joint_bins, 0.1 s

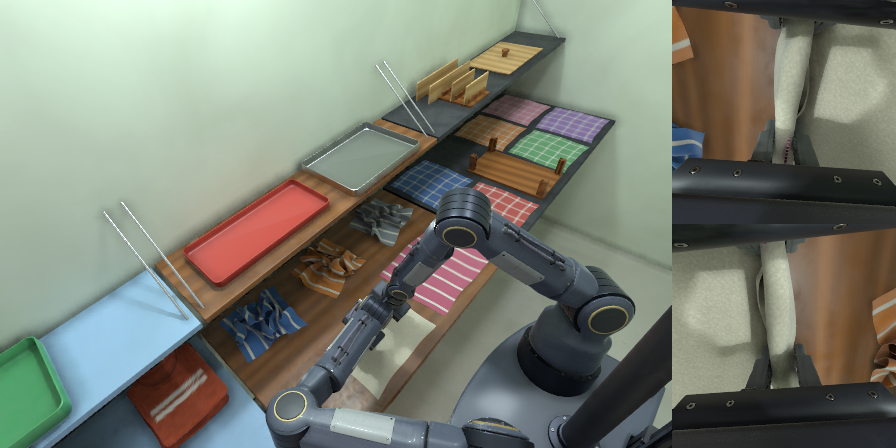R joints -39 67 -29 104 1 3 -66, 499 -51 22, 34 1 -94, 94 0 34, 25. L joints 29 86 59 105 -120 75 -7, 499 64 23, 35 0 -94, -94 -1 -35, 20. Torso joints 516. Base. Camera 80 439 1013, 55 -47 -69, -71 -69 -10

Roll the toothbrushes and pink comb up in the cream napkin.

122 131 123 132 131 118 131 50 129 128 126 133 118 127 135 37 127 128 128 128
